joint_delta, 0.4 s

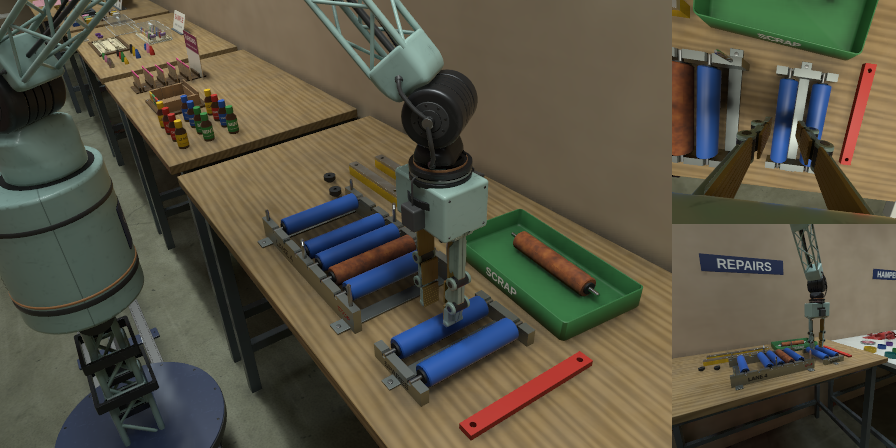R joints 55 52 87 0 40 -56, 531 -726 85, 1 0 -100, 0 -100 0, 49. Torso joints 244. Base. Camera 71 -1301 715, 37 76 -54, 86 -49 -10

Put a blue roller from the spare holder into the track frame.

R499504495497505503500 B500500500
